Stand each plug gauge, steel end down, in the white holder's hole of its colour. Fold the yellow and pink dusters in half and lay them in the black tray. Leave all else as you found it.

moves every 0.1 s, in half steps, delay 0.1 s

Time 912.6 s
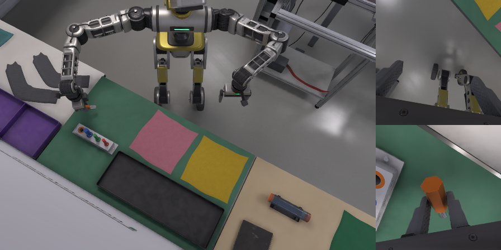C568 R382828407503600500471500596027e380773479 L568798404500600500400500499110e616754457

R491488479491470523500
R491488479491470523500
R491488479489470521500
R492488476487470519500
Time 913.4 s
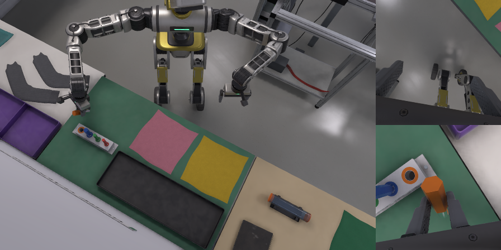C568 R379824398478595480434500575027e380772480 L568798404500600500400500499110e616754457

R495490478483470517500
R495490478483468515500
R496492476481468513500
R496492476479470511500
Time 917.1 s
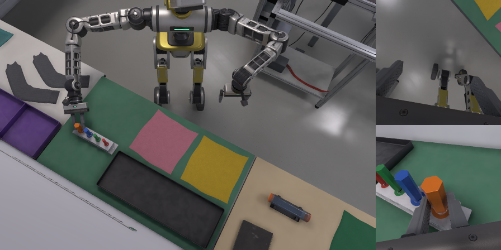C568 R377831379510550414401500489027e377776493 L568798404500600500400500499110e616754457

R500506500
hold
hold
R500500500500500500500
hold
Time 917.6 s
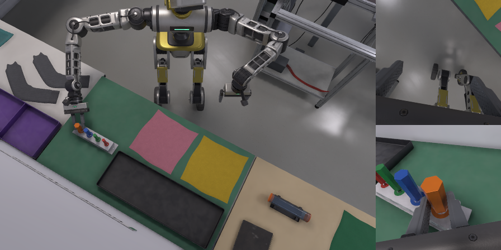C568 R377831379510550414401500489027e377776493 L568798404500600500400500499110e616754457

hold
hold
R500502500500500500513
hold
hold
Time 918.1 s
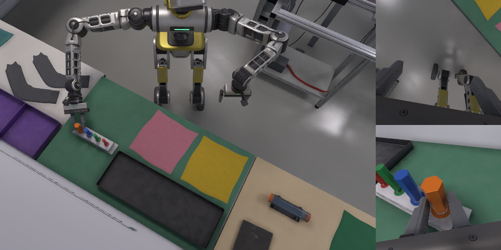C568 R377831379510550414401500489040e377776493 L568798404500600500400500499110e616754457

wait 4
L496500500500500502500
L488502501500498506500
L478504503501496512500
L470504506499492516500e504498506
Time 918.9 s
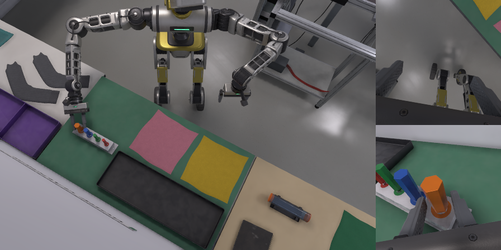C568 R377831379510550414401500489040e377776493 L566799404498600500400498499110e616754457

L460502507499490522500e504498506
L450500509502488528500e506500508
L443498512504484532500e506502508
L435492512506480538500e506502508
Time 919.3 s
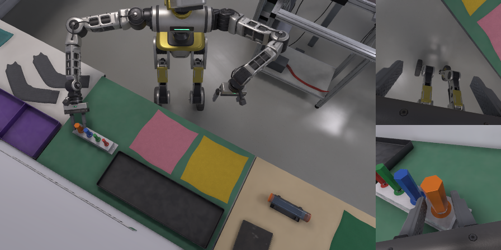C568 R377831379510550414401500489040e377776493 L558799406482598500402482492110e617754458

L427486515509478542500e509502509
L423478515513474545500e511502511
L421470515517470551500e511506511
L421460513522464555500e513506515
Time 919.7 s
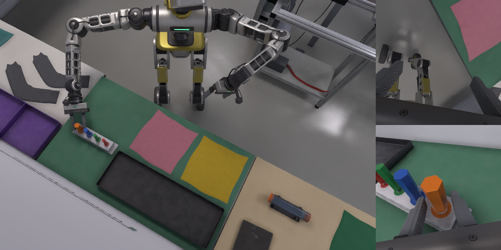C568 R377831379510550414401500489040e377776493 L540795409449586501418452470110e619755461

L425450511526460556500e513502517
L430438504532456558500e513502517
L440430496540454560500e513506515
L451428487546452561500e513510515
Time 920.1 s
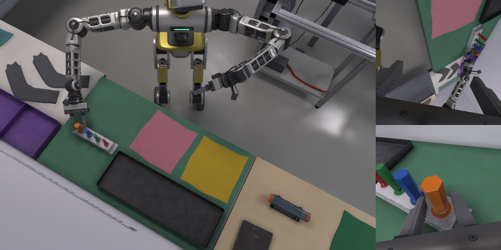C568 R377831379510550414401500489040e377776493 L526786411422562496451435442110e621755463

L464426476550448563500e513508517
L482424463556444563500e513506517
L501426448560442564500e513506517
L522436434564440566500e511508515
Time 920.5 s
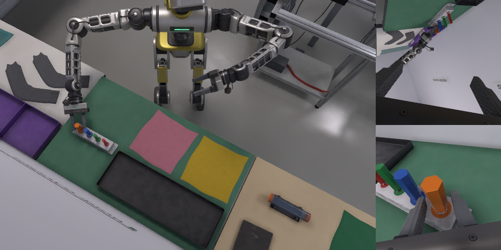C568 R377831379510550414401500489040e377776493 L518770406406526478508454412110e623756467

L541452425568438564500e511502517
L559470422572436564500
L573492423574436561500
L584520431574436557500e509504513
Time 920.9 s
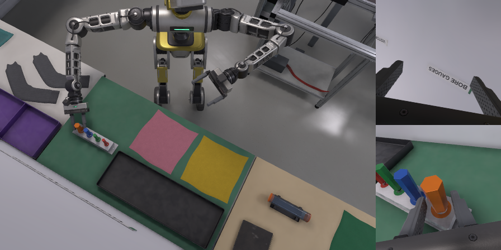C568 R377831379510550414401500489040e377776493 L528759389422502438561526425110e626757471

L591542444573436551500e507504512
L592564462575438545500
L589578480573438541500
L582588501572440535500
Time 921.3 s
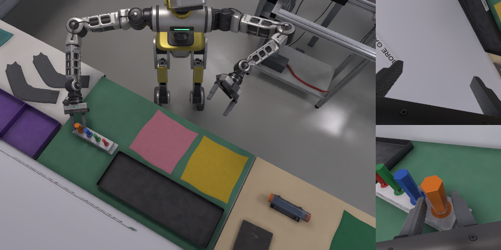C568 R377831379510550414401500489040e377776493 L548769378454521414562577486110e627757473

L575594521570444530500
L567592540568448524500
L558588556567452520500
L548580569565456516500
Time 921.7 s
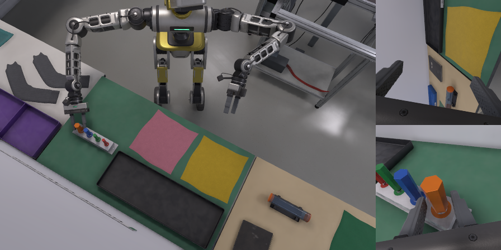C568 R377831379510550414401500489040e377776493 L562787383479554418541581542110e628757475

L539572580563460510500
L532560586559466508500
L524548589554470505500
L520538587550474503500e500490506
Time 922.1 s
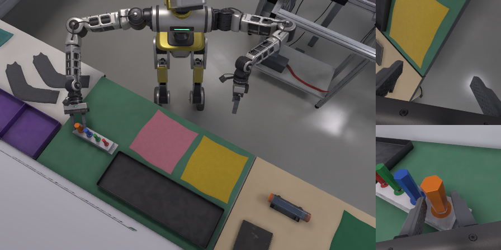C568 R377831379510550414401500489040e377776493 L571804402493587451512549586110e629757477

L515528581546478501500e500492504
L511518575540482499500
L508512568536486500500
L508506558530488498500
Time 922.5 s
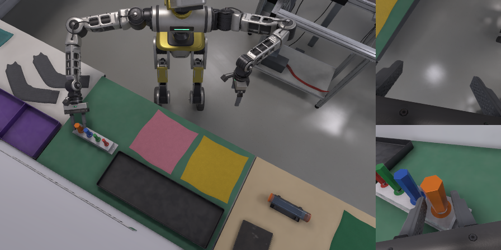C568 R377831379510550414401500489040e377776493 L574809417498597478498522597110e629756478

L507504546524490498500
L504502536520494499500
L502500524514496499500
L501498512
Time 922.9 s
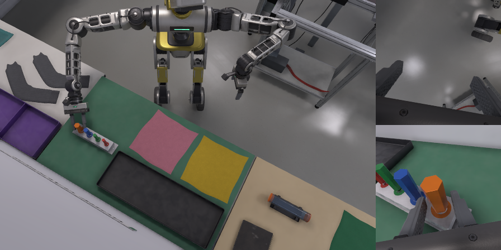C568 R377831379510550414401500489040e377776493 L575810428500600497491503600110e629756478

L500500504502500500500
L500500500
hold
hold
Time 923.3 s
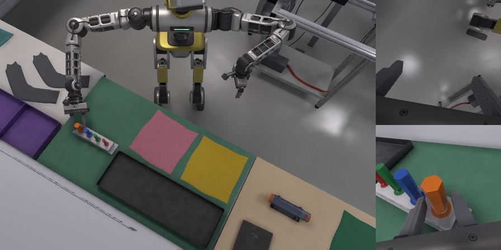C568 R377831379510550414401500489040e377776493 L575810430500600500490500599110e629756478

R499490522502498502500 L500504500500500500460
R503480546506494502500 L500506500500500500460
R522466563508488501500 L500504500500500500460
R550456565512482501500 L500500500500500500470
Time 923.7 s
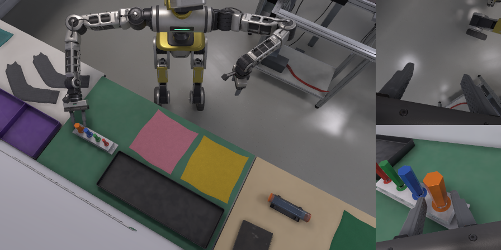C568 R377829383511552415401499487040e376774497 L575810430500600500490500599070e629757478

R574456559514480503500
R590458552514478503500
R595462550514478503500
R597460550514478505500
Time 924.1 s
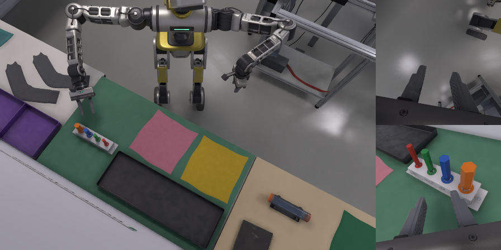C568 R392820396521559422404499473040e376769509 L575810430500600500490500599040e629757478

R597460550514478505500
R597460550514478505500
R595460550514478505500
R595460548514478507500
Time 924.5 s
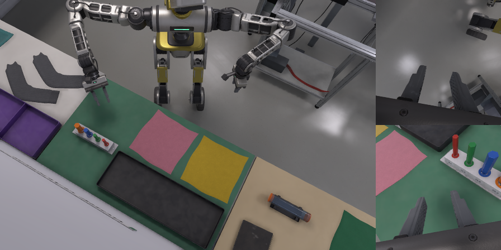C568 R415810409531569435410499456040e377767513 L575810430500600500490500599040e629757478

R597462548514478507500
R599464546514478507500
R601468544514476507500
R603474542513476509500
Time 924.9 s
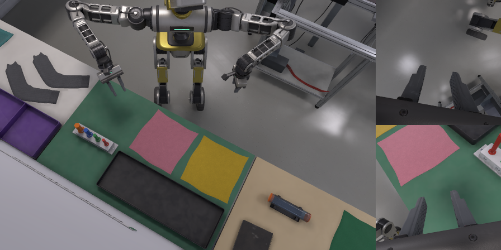C568 R436802419536577448418499442040e376769505 L575810430500600500490500599040e629757478

R604478535513476509500
R606484531513476511500e518514377 Le500502500
R608490529513476511500e535506363
R606492525513474513500
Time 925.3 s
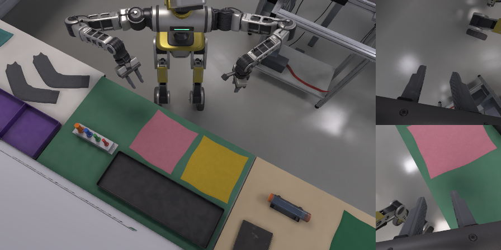C568 R456798426538584460428499430040e378772487 L575810430500600500490500599040e629757478

R597498520513472513500
R587504515513470515500
R583510511513468517500
R583512509511468519500
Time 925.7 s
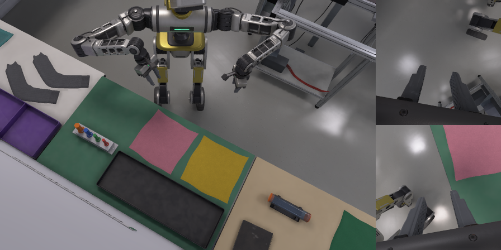C568 R477798431534591476444499417040e391772459 L575810430500600500490500599040e629757478

R582514505509468519500
R580516503509468519500
R580520499507468520500
R582522497505470520500
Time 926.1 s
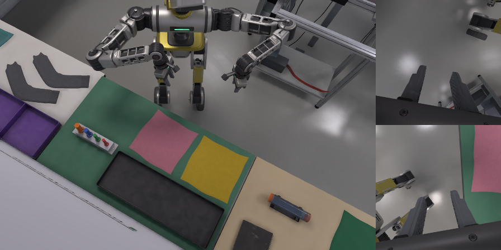C568 R496801432523597492468500405040e418769437 L575810430500600500490500599040e629757478

R582526493505470520500
R579528489503470520500
R571528487501472518500
R561526488501476516500
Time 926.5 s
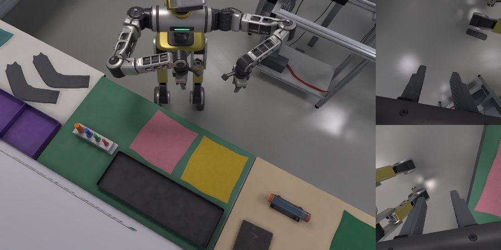C568 R512806430510600499488500401040e436768431 L575810430500600500490500599040e629757478

R548520491501482512500
R532514494499488508500
R516506497498494504500
hold
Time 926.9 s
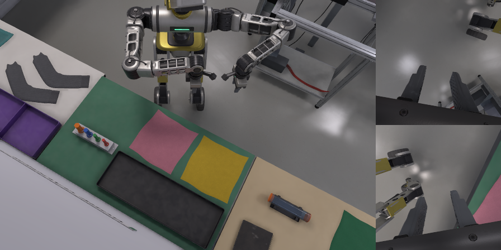C568 R522811428500600500502500400040e451767430 L575810430500600500490500599040e629757478

hold
hold
B500500503
B501500511
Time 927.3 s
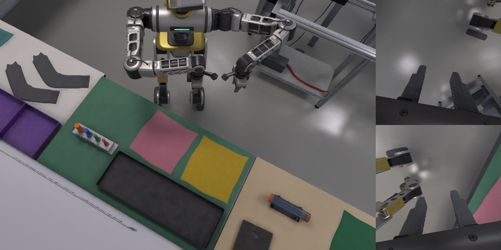C568 R523811428499600500503500400040e452767430 L575810430500600500490500599040e629757478

B502500523
B502500536
R502500500 L502500500 B502500548
L502500502 B503500557
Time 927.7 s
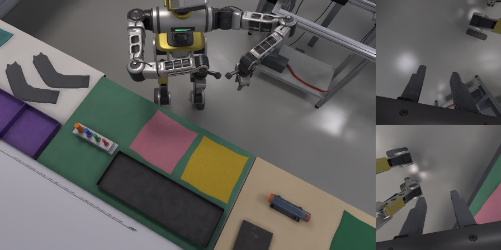C568 R530811429499600500511500401040e462767424 L582810435500600500482500598040e633757490

R502500500500498500500 B504500565
B505500571
B505501575
B505501577
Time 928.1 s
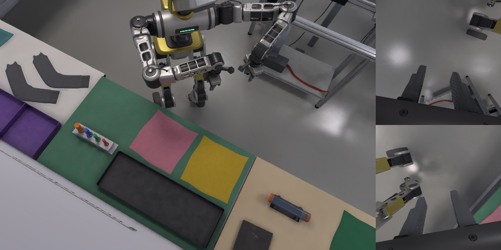C568 R545811433499600500529500404040e476767417 L596810448500600500465500594040e635757508

B504500576
L500500502 B504500574
B504500570
B504500563
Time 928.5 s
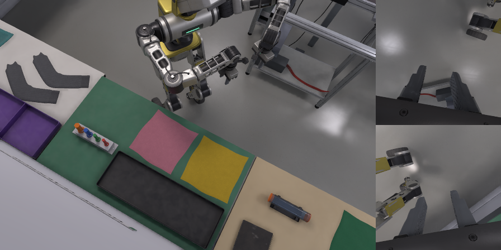C568 R564811442499600500550500413040e500767411 L609810469500600500444500583040e634757536

L500500498 B504500555
B503500545
B502500534
B501500521
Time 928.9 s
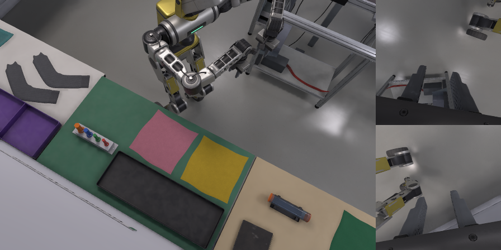C568 R576811452499600499564500423040e519767410 L616810485500600500431500573040e629757556

R498500498 L500500498 B501500509
B506500502
R498500498500502500500 L500500498 B516500499
B529500499
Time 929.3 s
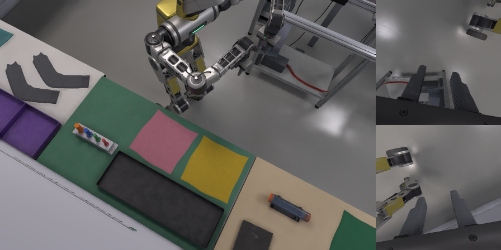C568 R579811453500600499567500426040e524767408 L618810488500600500428500570040e630757558

B541500500
B551500501
B558500500
B563500500
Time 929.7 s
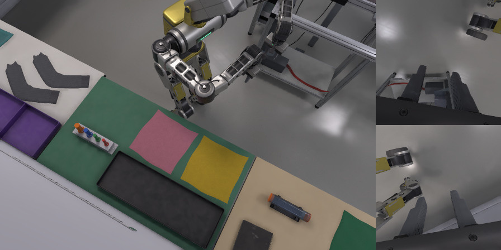C568 R589811441500600499566500425040e534767397 L628810476500600500428500570040e639757547

B564500500
B563500500
B560500500
B554500500
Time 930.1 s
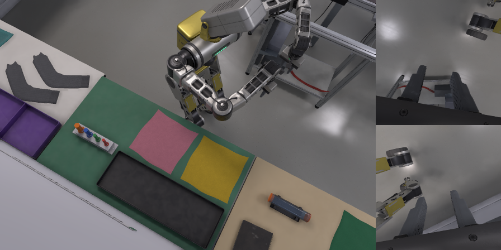C568 R607811420499600499566500425040e551767376 L646810455500600500428500570040e657757526

B545500500
B534500500
B523500500
B511500500
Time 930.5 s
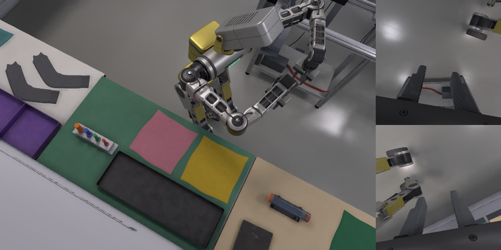C568 R620811404499600500566500425040e565767360 L660810439500600500428500570040e670757511

B502500497
B500500490
B503500482
R502502498 B506500473
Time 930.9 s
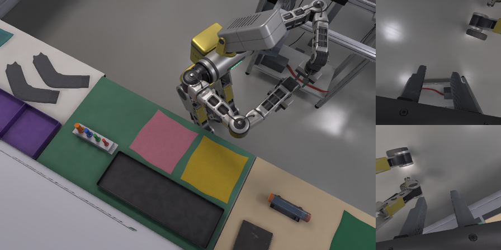C568 R621811401500600499565500424040e564767358 L661810435500600500430500571040e673757505

L500500496 B507500465
B509500457
R498500498 B510500450
B511500444
